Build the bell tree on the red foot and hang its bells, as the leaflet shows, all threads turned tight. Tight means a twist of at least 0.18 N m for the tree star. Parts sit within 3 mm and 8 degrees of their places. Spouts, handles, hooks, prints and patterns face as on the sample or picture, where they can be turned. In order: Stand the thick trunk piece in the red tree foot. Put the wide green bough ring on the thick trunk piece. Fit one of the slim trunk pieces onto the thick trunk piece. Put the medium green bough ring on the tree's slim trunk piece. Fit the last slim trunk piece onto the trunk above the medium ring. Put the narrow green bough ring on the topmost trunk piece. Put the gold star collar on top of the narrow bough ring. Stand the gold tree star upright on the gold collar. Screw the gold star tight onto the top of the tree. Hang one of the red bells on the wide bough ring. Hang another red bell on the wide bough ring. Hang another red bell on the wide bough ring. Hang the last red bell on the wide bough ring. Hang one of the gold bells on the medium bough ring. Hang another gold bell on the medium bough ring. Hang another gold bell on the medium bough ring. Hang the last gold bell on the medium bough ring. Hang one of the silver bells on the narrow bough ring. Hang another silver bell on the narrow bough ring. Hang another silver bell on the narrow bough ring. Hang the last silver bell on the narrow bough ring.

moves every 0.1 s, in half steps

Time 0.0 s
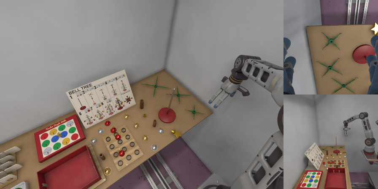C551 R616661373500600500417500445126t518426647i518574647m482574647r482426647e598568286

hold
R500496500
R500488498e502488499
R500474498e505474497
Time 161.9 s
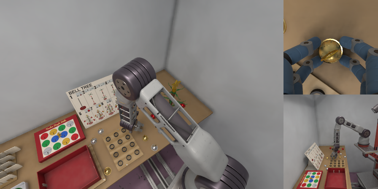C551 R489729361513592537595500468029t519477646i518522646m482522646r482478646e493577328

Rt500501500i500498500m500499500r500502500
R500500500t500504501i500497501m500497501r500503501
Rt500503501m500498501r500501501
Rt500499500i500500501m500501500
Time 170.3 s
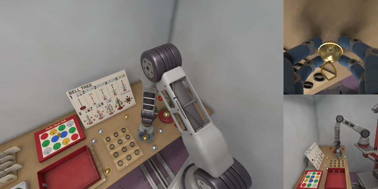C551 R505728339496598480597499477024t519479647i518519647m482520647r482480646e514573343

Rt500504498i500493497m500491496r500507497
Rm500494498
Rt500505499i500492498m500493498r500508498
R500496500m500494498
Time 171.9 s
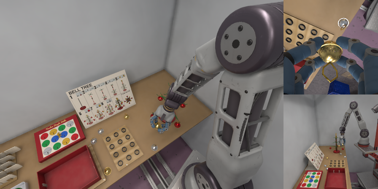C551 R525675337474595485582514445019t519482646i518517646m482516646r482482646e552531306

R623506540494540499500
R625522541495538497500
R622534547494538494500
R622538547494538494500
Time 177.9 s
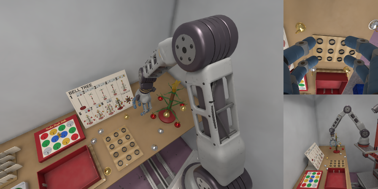C551 R497679365487598485566497425046t519469647i518531647m482531647r482469647e533543322

R425592548499506502500
R425592551503508504500
R425590551504508505500
R432586548504508505500
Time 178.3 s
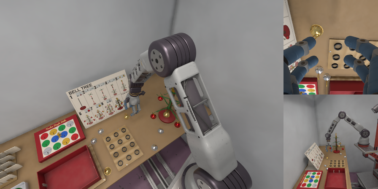C551 R479700376485598486563498422046t519469647i518531647m482531647r482469647e520561336

R443580540504508505500
R464566526
R480548512504502502500
R493524505
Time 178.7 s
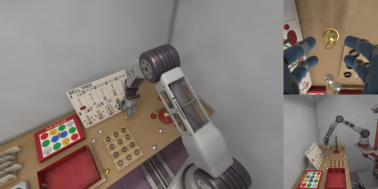C551 R472713381484598488560500420046t519469647i518531647m482531647r482469647e513574343

hold
R500500500
hold
R500504500
R500520500
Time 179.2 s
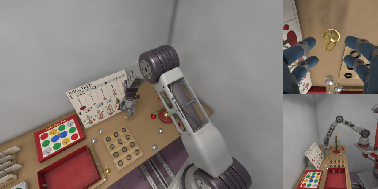C551 R472713381483598488560501420046t519469647i518531647m482531647r482469647e513574343

R496540498498502499500
R495552497
R495554497498502499500t500502500i500498500m500498500r500502500
R496548495t500505500i500495500m500495500r500505500
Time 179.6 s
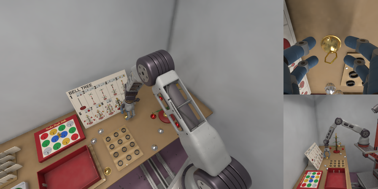C551 R471723380484598487559499420045t519469647i518530647m482531647r482469647e510582346

R495540497t500509500i500491500m500492500r500508500
R498524499t500510500i500490500m500489500r500510500
Rt500503499i500496499m500496499r500504499
Rt500506498i500490497m500490497r500510497
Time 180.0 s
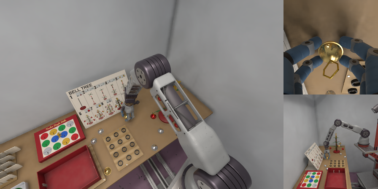C551 R471729380484598487559499419027t519478647i518522647m482522647r482477647e509586348

Rt500503500i500498500m500498500r500502500
Rt499500500m500500501r500500501
Rt499502499i500496499m500496499r500504499
Rt500505498i500490496m500489496r500511496
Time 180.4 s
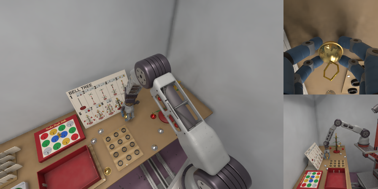C551 R471729380484598487559500419024t518480646i518519646m482520646r482479646e509586348

Rt500504499i500493497m500492497r500508497
Ri500494498m500494498
Rm500495499
R500498500
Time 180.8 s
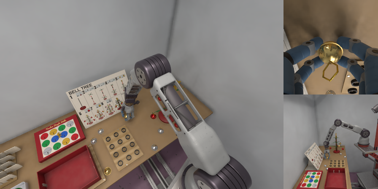C551 R471729380484598487559499419021t519481646i518518645m482518645r482481645e509586348

R500482500
R504462502
R516444513500498500500
R528434528500496500500
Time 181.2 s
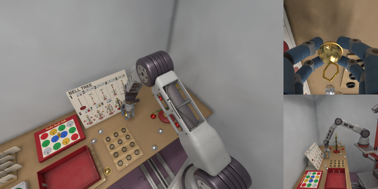C551 R472722381484598488560500420021t519481646i518518645m482518646r482481645e511581346

R548434550502494501500
R563438565503492504500
R574440573503492504500
R576440574503492504500
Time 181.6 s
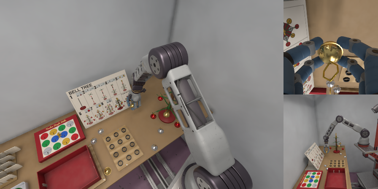C551 R484708394482598488564502423021t519481646i518518645m482518646r482481645e522573348

R578444575502492501500
R580446576502492501500
R583450574504492502500
R590456570503494504500
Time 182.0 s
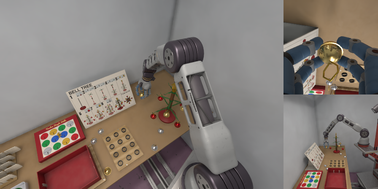C551 R501697410481598489568505427021t519481646i518518645m482518646r482481645e535570351

R597466565501494503500
R602474559501494503500
R608486553502494501500
R612496546502496501500
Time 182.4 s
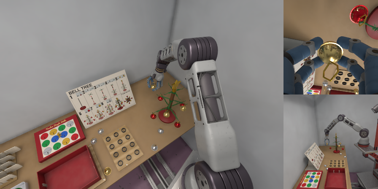C551 R523691423480597489571507430021t519481646i518518645m482518646r482481645e548572355

R616506534
R618510524498502499500
R618510508497508496500
R611504486498512495500
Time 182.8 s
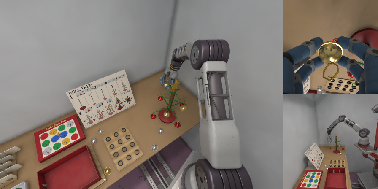C551 R547692428480597488570506429021t519481646i518518645m482518646r482481645e562576359

R582496455498518492500
R548492435497522489500
R518492437498516492500t500504499m499494498
R502496454498508495500
